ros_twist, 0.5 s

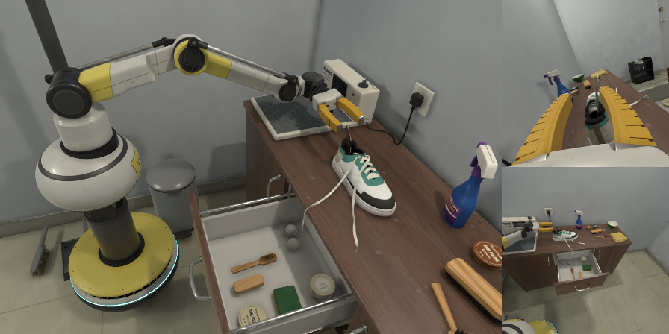R 818 -301 378, 5 -100 -3, -98 -4 -17, 56. Camera 268 -1033 936, 23 73 -65, 95 -30 1

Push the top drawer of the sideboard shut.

twist: {linear: {x: -0.158, y: 0.057, z: -0.011}, angular: {x: 0.57, y: 0.51, z: -0.16}}
gripper: {position: 0.016}
